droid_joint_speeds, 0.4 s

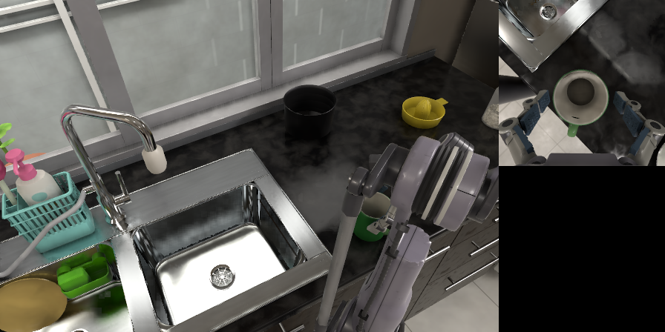R joints 61 5 134 24 96 -105, 230 -221 934, 30 29 -91, 71 -71 1, 106. Camera -123 222 1616, 65 -27 -71, -44 -90 -6

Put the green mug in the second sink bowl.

[-0.03, 0.11, 0.18, 0.00, -0.01, 0.02, 0.00]
